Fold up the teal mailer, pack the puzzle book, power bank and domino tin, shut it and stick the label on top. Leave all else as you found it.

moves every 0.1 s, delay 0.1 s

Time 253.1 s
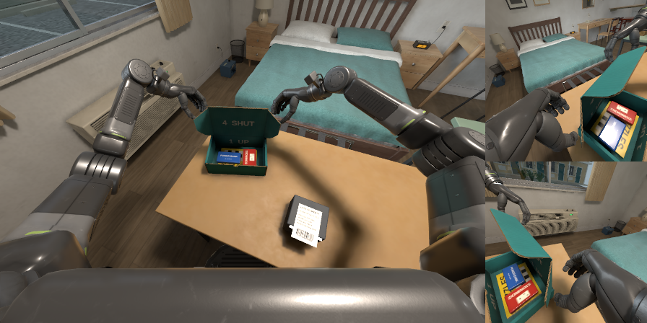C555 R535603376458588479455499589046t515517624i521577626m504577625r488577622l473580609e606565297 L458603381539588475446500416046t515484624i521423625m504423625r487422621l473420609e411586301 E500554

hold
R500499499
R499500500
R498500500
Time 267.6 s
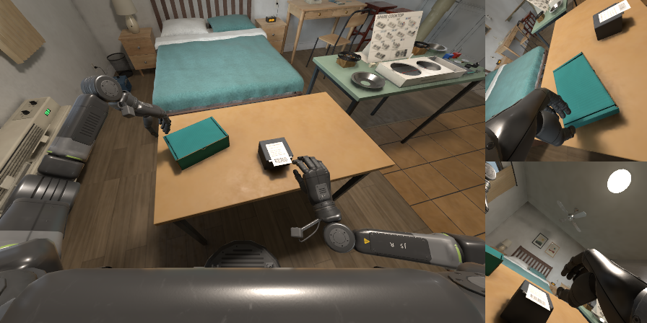C555 R545612323480547586489412546022t515528625i521565625m504566625r488567622l473569609e628583252 L419614367490599490428486432023t515472625i521434625m504434626r487434622l473431609e389586286 E500554

hold
hold
hold
hold
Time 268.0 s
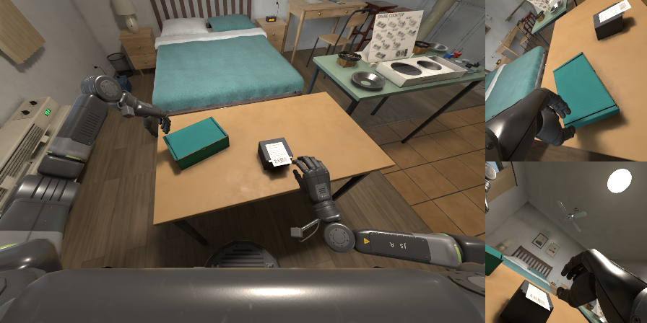C555 R544612323480547586489412546022t515528625i521565625m504566625r488567622l473569609e628583252 L419615367490599490428486432023t515472625i521434625m504434626r487434622l473431609e389586286 E500554

R498519506
R495539512500501500500
R494547518
R495541520500501500500
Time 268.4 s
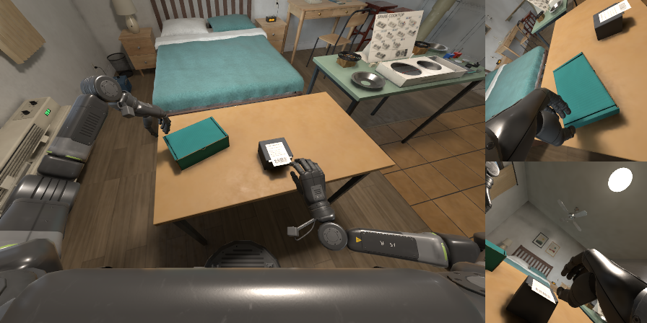C555 R543621326481547586489412546022t515528625i521565625m504566625r488567622l473569609e625588254 L419615367490599490428486432023t515472625i521434625m504434626r487434622l473431609e389586286 E500554

R497526513
hold
R500500499
hold
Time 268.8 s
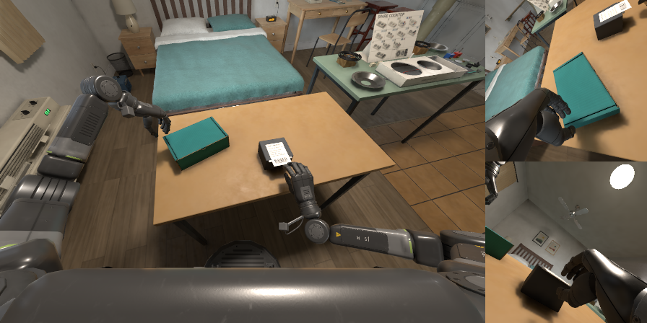C555 R542632331481547586490412546022t515528625i521565625m504566625r488566622l473569609e620595256 L419615367490599490428486432023t515472625i521434625m504434626r487434622l473431609e389586286 E500554

R500499501
R498499511e497500508
R497499521e495501513
R496499522
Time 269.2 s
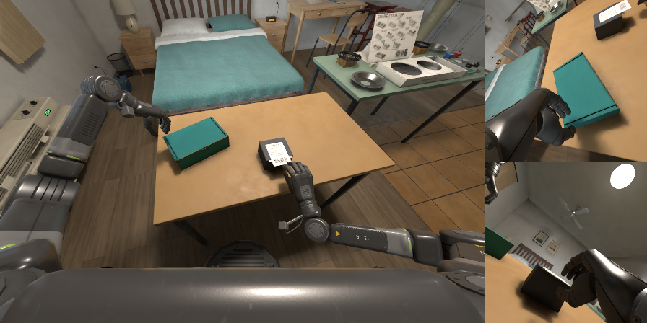C555 R542632333481547586490412546022t515528625i521565625m504566625r488566622l473569609e619595257 L419615367490599490428486432023t515472625i521434625m504434626r487434622l473431609e389586286 E500554

R497499518
R497499512
R499499507
R500499503
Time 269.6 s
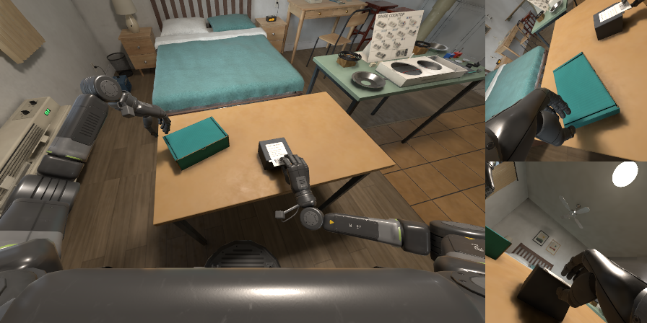C555 R540632341481547586490412546022t515528625i521565625m504566625r488566622l473569609e617596261 L419615367490599490428486432023t515472625i521434625m504434626r487434622l473431609e389586286 E500554

hold
hold
Rt500504500i500497500m500497500r500497500l500497500
Rt500506500i500495500m500495500r500494500l500495500
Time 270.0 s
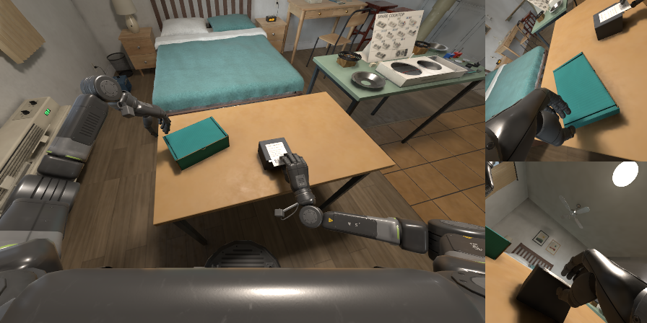C555 R540632342481547586490412546022t515528625i521565625m504566625r488566622l473569609e617596262 L419615367490599490428486432023t515472625i521434625m504434626r487434622l473431609e389586286 E500554

Ri500495500m500495500l500495500
Rt500505500i500495500m500495500r500494500l500495500
Rt500505500i500495500m500495500r500494500l500495500
Rt500505500i500495500m500495500r500494500l500495500
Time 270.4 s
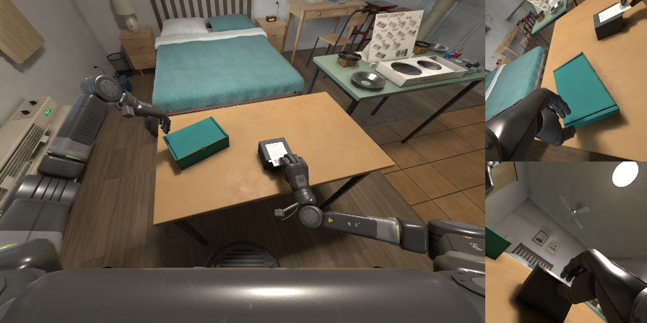C555 R540632342481547586490412546010t515535625i521559626m504560625r488559622l473563609e617596262 L419615367490599490428486432023t515472625i521434625m504434626r487434622l473431609e389586286 E500554

Rt500505500i500494500m500495500r500494500l500495500
Rt500505500i500494500m500495500r500494500l500495500
Rt500505500i500497500m500495500l500495500
Rt501511496i500495497m500498498r500496499l500494500
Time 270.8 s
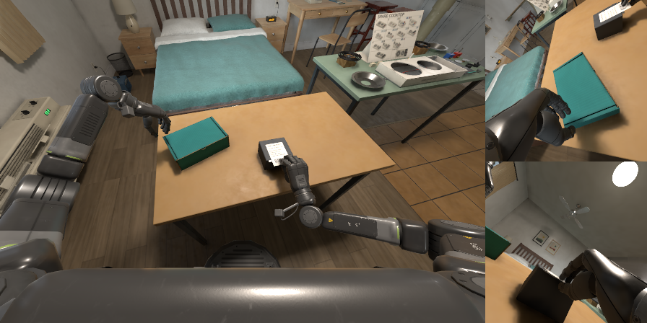C555 R540632341481547586490412546002t515538625i521554626m504555626r487553622l473556609e617596262 L419615367490599490428486432023t515472625i521434625m504434626r487434622l473431609e389586286 E500554

Rt503528487i499486493m500494496r501495498
Rt506541475i498478488m501490493r501493497
Rt506541474i498476487m501488493r501492496
R500501498i498476487m501487493r501491496
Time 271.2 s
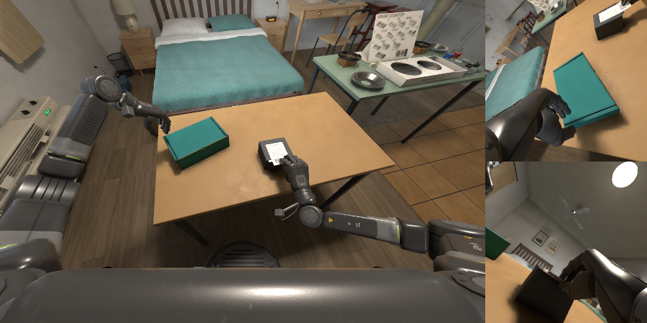C555 R540632342482546587490411545000t515543624i521554625m504554625r487552623l473551609e617596262 L419615367490599490428486432023t515472625i521434625m504434626r487434622l473431609e389586286 E500554

R501499493 L501501499
R503497487t506538476m500488494r502491496 L501502498
R505492480 L501501497
R506486476
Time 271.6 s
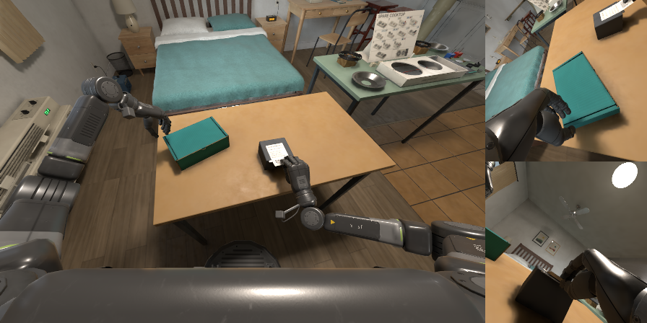C555 R541630339481547586489412545000t515544623i520553625m505554625r487551622l473551609e618596260 L419616366490599490428486432023t515472625i521434625m504434626r487434622l473431609e389586285 E500554

R504472481i499475487m500487493r501495498
R503456489t506533479i499473486m500485492
R501441496e516472499
R496437502e512475505
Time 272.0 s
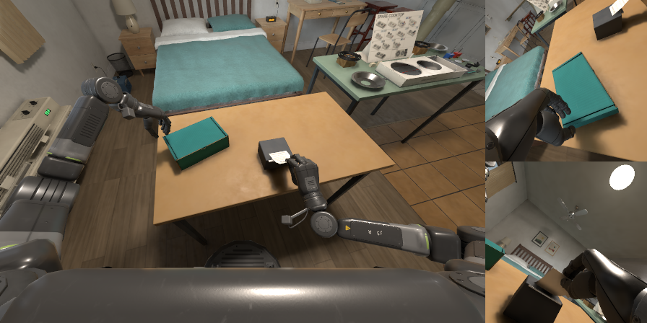C555 R542617333482547586490412546000t515547622i520555626m503554625r489544619l473551609e623590257 L419615367490599490428486432023t515472625i521434625m504434626r487434622l473431609e389586285 E500554

R474457512500498500500e492501521
R451484522500496500500e471527536
R439499528501493501500e459533542
R438500529501491501500e459525540
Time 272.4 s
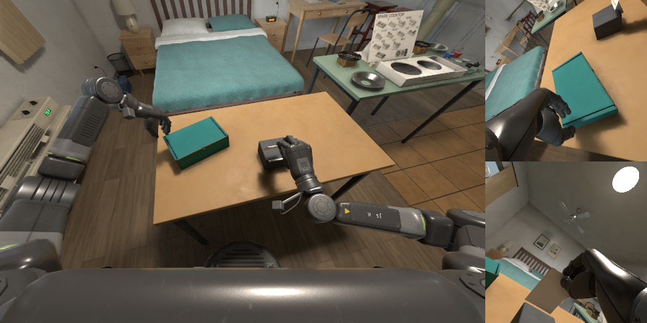C555 R528603339478547585488412546000t515547622i520555626m501554625r489544619l473551609e620589265 L419615367490599490428486432023t515472625i521434625m504434626r487434622l473431609e389586285 E500554

R439501528500489500500e459517538
R439500527500488500500t505532480i498472485m504486492e458512537
R440500527500488500500e457507535
R440501527500488500500e456504533
